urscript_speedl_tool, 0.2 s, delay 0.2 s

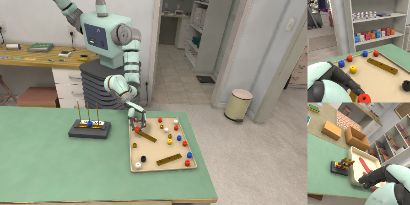R -502 62 917, 0 100 0, -56 0 -83, 81, tips 13 -10 103, 18 89 104, 3 90 105. L -27 476 557, 3 76 -64, -100 0 -5, 6, tips 13 -27 104, 13 -55 105, 5 -36 58. Base. Camera 536, 5 53 85, 100 -9 0

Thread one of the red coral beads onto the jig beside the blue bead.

speedl(in_tool([0.000, 0.000, 0.000, 0.00, 0.00, 0.00]), a=5) # right
rq_move(0) # right
set_thumb([0.000, 0.000, 0.000]) # right
set_index([0.000, 0.000, 0.000]) # right
set_middle([0.000, 0.000, 0.000]) # right
speedl(in_tool([-0.008, 0.177, -0.144, 0.14, 0.00, -0.18]), a=5) # left
rq_move(255) # left
set_thumb([0.000, 0.000, 0.000]) # left
set_index([0.001, 0.010, 0.000]) # left
set_middle([0.000, 0.000, -0.007]) # left
set_base([0.000, 0.000, 0.00])
